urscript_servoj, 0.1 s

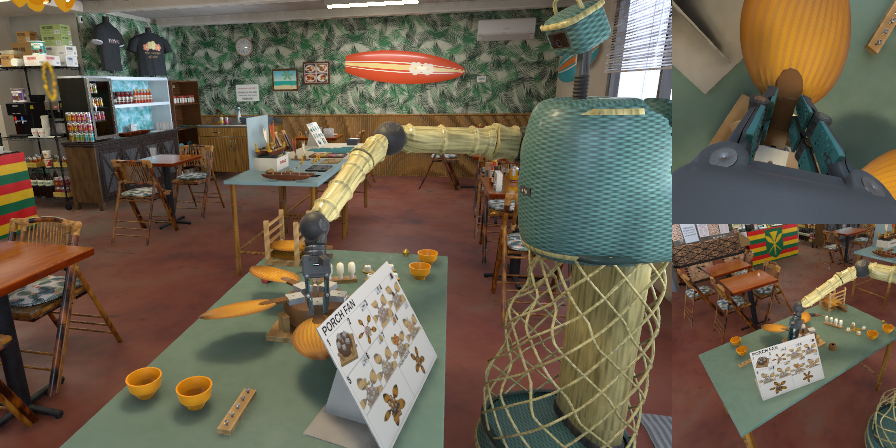R joints 97 5 54 64 -44 -43 -49, 893 176 890, 2 42 -91, 100 -6 0, 27. Torso joints 724. Base. Camera 1002 1425 1491, -12 -95 -27, -99 14 -2
servoj([1.6894, 0.0820, 0.9366, 1.1131, -0.7730, -0.7575, -0.8593])
rq_move(193)
set_torso([0.724])
set_base([0.000, 0.000, 0.0000])

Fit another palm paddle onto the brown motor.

servoj([1.6950, 0.1085, 0.9332, 1.1376, -0.7708, -0.7507, -0.8701])
rq_move(255)
set_base([0.000, 0.000, 0.0004])
